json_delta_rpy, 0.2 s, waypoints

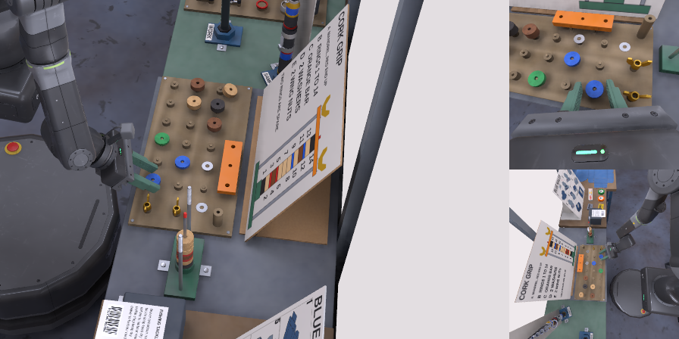R 450 -196 24, 67 24 -70, 34 -94 1, 42. Base. Camera 753 -1185 1402, -6 61 -79, 98 18 7

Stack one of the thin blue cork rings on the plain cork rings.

{"arm": {"position": {"x": -0.4, "y": -0.4, "z": -0.5}, "rotation": {"roll": -0.1, "pitch": -0.4, "yaw": 0.0}, "grip": 0.24}, "base": {"forward": 0.2, "left": 0.1, "turn_left": 0.0}}
